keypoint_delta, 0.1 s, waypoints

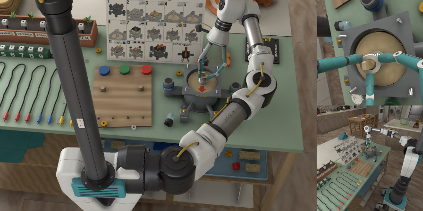R 147 1271 1034, -30 89 -36, 69 46 56, 30, tips 0 -21 199, 18 11 199, -18 10 199. Base. Camera 1411, -2 82 57, 100 2 0

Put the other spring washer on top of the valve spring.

R489490487531526533513503520t500508498i490494497m510494497 B500500500
